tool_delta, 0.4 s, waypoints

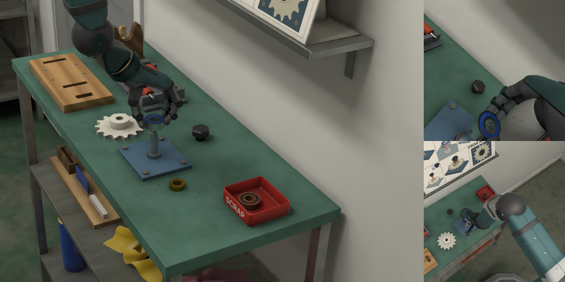R -93 692 1228, 2 100 1, 90 -3 44, 33, tips 16 24 124, 24 72 125, 6 72 125. Camera 789, 2 52 86, 100 -3 0

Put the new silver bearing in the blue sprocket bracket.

R500499520500500500485t502523493i498487497m500489497
